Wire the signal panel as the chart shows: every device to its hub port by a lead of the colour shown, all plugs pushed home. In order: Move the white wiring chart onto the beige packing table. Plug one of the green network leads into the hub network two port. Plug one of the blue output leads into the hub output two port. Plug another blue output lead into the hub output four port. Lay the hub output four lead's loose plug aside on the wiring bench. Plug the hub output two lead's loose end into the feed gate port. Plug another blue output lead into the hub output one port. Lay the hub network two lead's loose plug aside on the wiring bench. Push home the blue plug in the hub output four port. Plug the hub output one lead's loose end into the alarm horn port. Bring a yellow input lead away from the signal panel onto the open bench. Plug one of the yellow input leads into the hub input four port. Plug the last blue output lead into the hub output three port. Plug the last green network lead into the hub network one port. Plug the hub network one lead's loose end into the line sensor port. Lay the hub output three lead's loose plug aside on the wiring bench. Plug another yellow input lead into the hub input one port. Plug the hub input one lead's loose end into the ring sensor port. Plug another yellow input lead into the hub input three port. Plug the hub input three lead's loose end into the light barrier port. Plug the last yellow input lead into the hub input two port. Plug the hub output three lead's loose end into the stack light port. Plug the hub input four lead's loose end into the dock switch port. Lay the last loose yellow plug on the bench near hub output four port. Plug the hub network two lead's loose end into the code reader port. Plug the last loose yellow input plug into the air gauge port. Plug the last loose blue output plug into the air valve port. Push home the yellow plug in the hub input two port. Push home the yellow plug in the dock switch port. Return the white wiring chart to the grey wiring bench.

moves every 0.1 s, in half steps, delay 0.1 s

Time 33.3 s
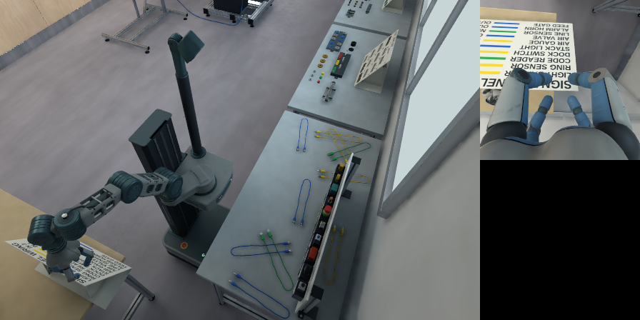C554 R345768324495599487540490409048t500467657i533500657m500534657r466500658e390723382

R599502431502486506500
R635502417500482506500e572488474
R672502409498478507500e585486478
R708502410496472508500e603484481
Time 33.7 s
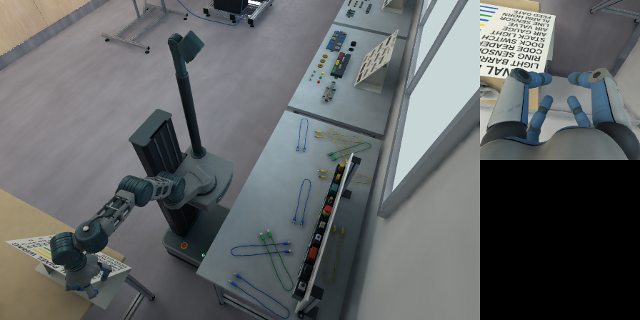C554 R369768309493599487551492414048t500467657i533500657m500534657r466500658e402721377

R748502416494468508500e620482487
R783504433490464508500e626482498
R816504462487460504500e627482515
R850506500482454502500e629480533
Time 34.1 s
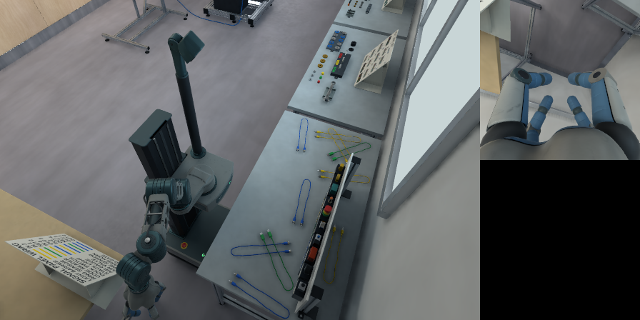C554 R424770292491598480571492430048t500467657i533500657m500534657r466500658e427717374

R874514542474448498500e621478553
R845520575468446492500e590482563
R771520585463452485500
R694518577464458480500
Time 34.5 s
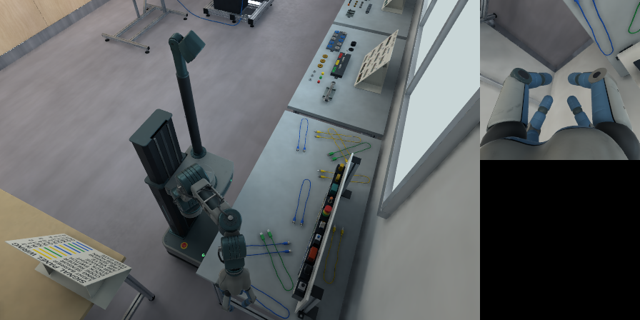C554 R499773302504591460591480463048t500467657i533500657m500534657r466500658e453713383

R650514570465460478500
R626510576467462475500e484496535
R611504586468464475500e479498532
R595500595472466473500e479496532
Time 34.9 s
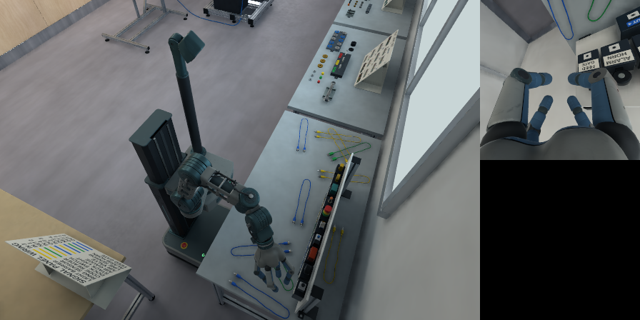C554 R532776318531576443592460497048t500467657i533500657m500534657r466500658e455711393

R586498600479466473500e480498528
R572496603483466474500
R556494599488470477500
R543492591491474480500
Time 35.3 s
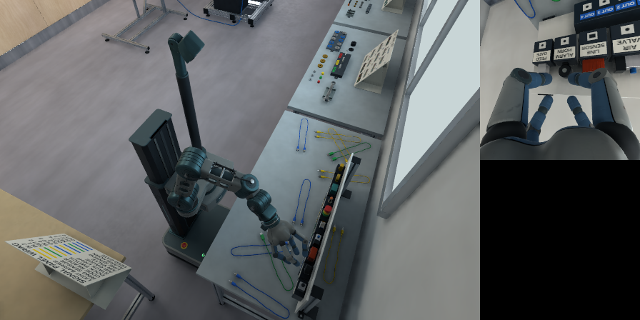C554 R550775340558559443580446525048t500467657i533500657m500534657r466500658e451710399

R534494577492478484500
R523496562495482485500
R514496544497488491500
R506498523499492496500
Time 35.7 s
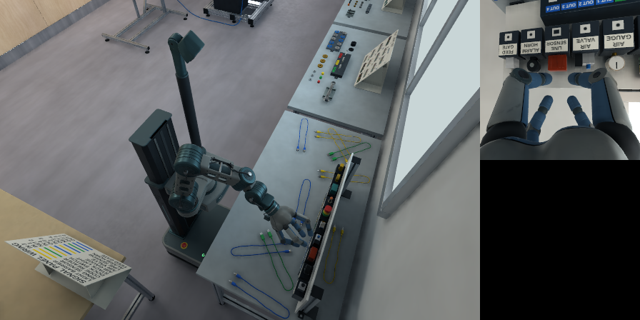C554 R557773356572548450568438539048t500467657i533500657m500534657r466500658e449709402

R503500508499496498500
hold
hold
R497502503506512506500t500505500i496500500m500496501r506500500
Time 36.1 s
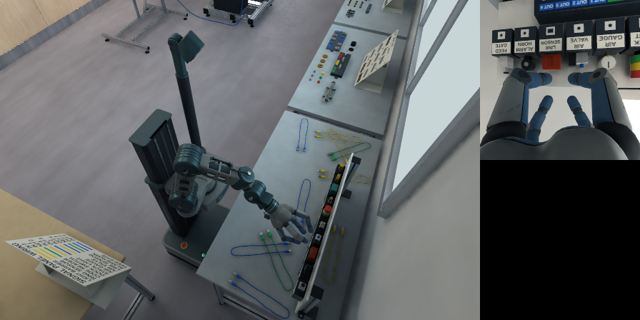C554 R558773358574547451566438541048t500467657i533500657m500534657r466500658e448709403

R492502507511526513500
R489504510511534515500t500505500i496500500m500496500r506500499
R488504508511536513500t500503500i496500500m500495500r504500500
R486506509509536509500t500503499i496500499m500495498r505500498e543512515
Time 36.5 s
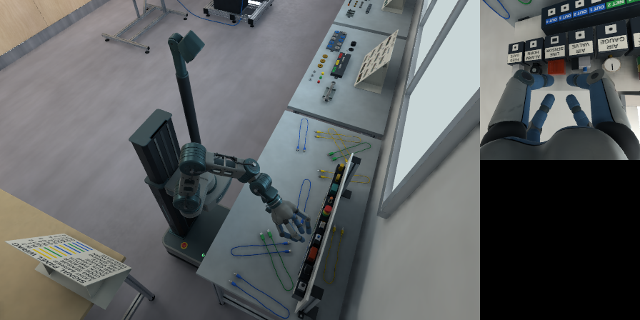C554 R555774359560556443577441524039t500472657i529500657m500530658r472500657e452709404

R487506511509538509500t500509497i487500495m500486495r514500495
R482508510509538509500t500503499i496500498m500495498r505500498
R485510511511538507500t500508497i488500495m500488495r512500495
R482510510510538505500t500495502i505500503m500505503r493500503
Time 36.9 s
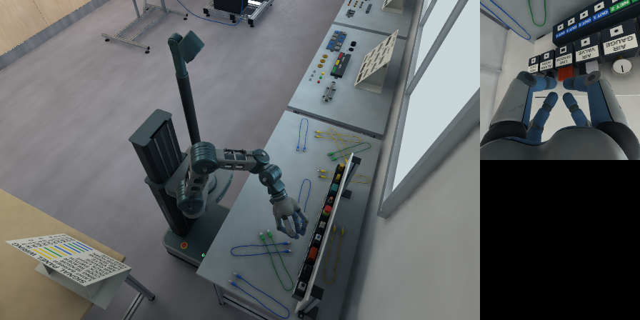C554 R551776360540564434584446498024t500478656i521500654m500521654r481500655e462712407

R482510510510538505500t500495502
R482510510510538505500
R482512510509538503500
R480512511508538504500
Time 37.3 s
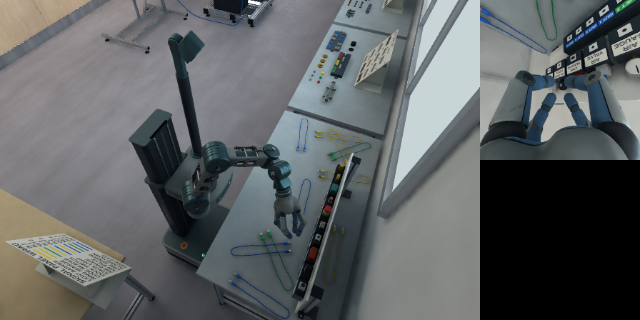C554 R547778363519570431581449471032t500474657i525500657m500525657r475500657e472714409

R480512509508538504500
R482514508509538501500r499500500
R482514508509538501500
R482512510506538500500
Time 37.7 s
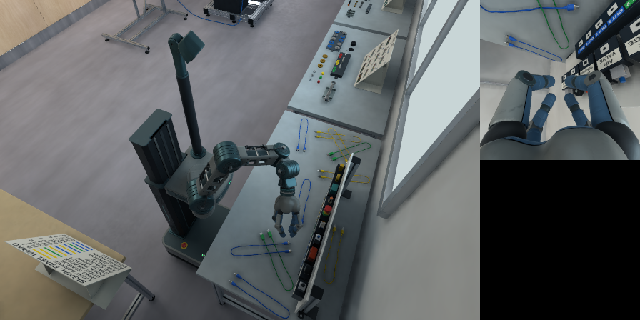C554 R542781365500575434570453446033t500474657i526500657m500525657r474500657e483716411

R482514510506538500500
R482516510506538500500e540490506
R482514508506538500500e535482505
R482514510506538500500e535492505
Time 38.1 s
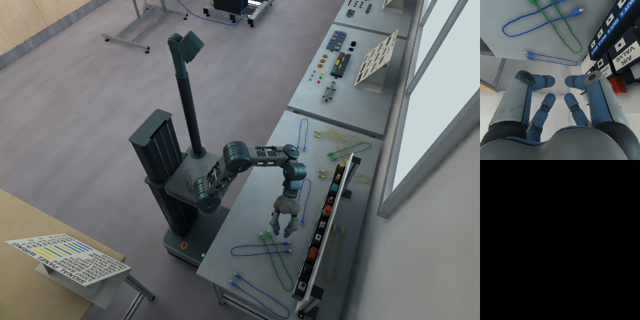C554 R538784367482578440552456427033t500474657i526500657m500525657r474500657e492717413

R482514508506538498500e535500503
R482516508506538498500e531498504
R484516509504536499500e531500504
R484516509504536499500e528502501
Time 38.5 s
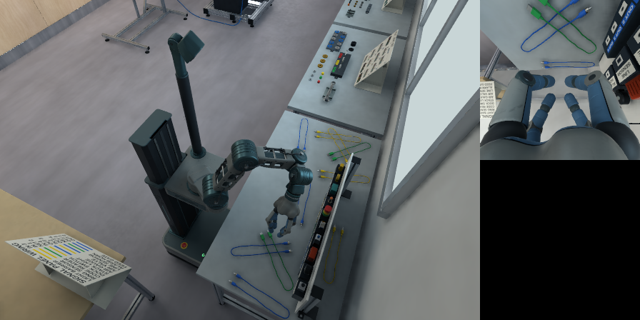C554 R534787369468581451528459414033t500474657i526500657m500525657r474500657e499716414

R484516508503538497500e527504499
R485518507503538497500e525504498
R486518509503538497500e526502496
R486518509501538497500e523500499
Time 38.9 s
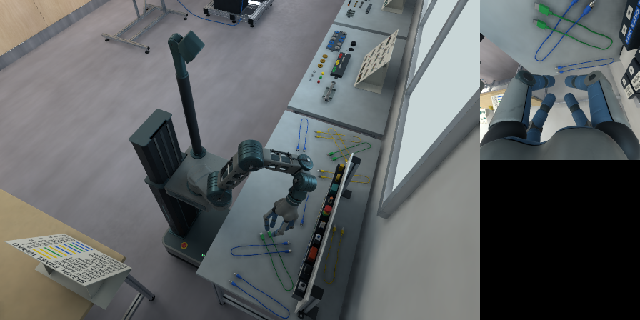C554 R530791371457583463502460408033t500474657i526500657m500525657r474500657e505717414

R485518507501538497500e520500497
R488518508501538497500e518502496
R488518508501536497500e517500494
R488518508502536499500e515502495
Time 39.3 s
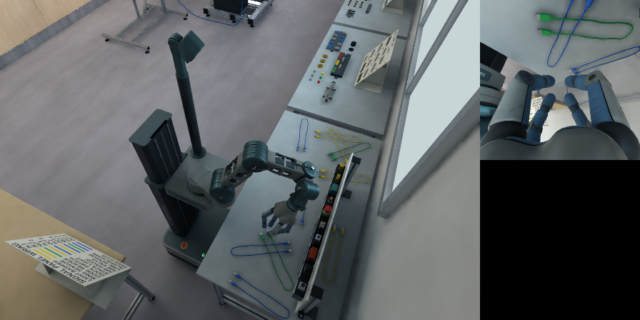C554 R527795374450584477475461411033t500474657i526500657m500525657r474500657e509717413

R490518508502538499500e515502495
R491518505499538498500e511504488
R492520507500538500500
R491520505500538500500
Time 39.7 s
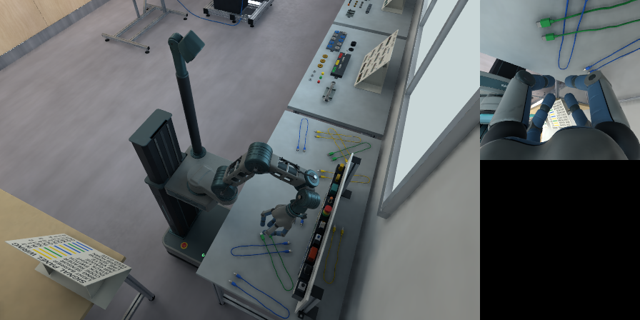C554 R525799376446584492452462421033t500474657i526500657m500525657r474500657e512718412

R491520505500536500500
R492520507500536500500
R494520506500538500500
R497520503500538500500
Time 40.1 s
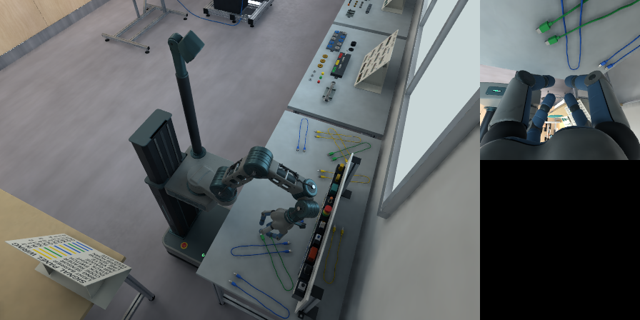C554 R523804378445583507432461438033t500474657i526500657m500525657r474500657e512719407

R497520503503538501500
R497520503503538501500
R499520503501538502500
R499522503501538502500
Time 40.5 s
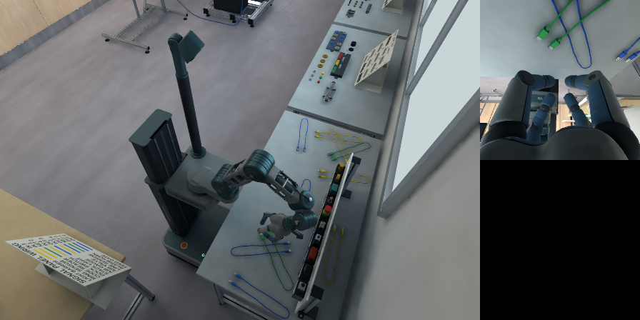C554 R522808379448582523418460459033t500474657i526500657m500525657r474500657e513719404

R499524503501538504500
R498524501503538503500
R500524500503538503500
R500524500503538503500
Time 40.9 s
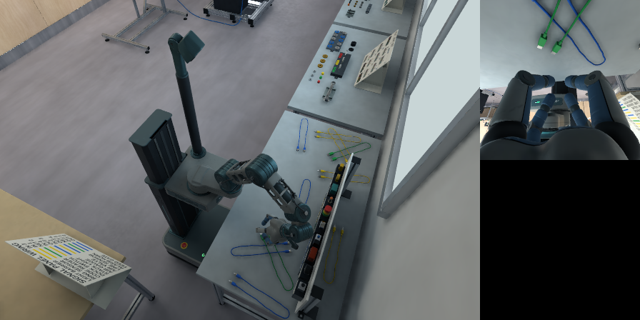C554 R523813380454580539411458483033t500474657i526500657m500525657r474500657e515723402

R502526499505536503500
R502526499506536504500
R502526499506538504500
R501528497508538506500
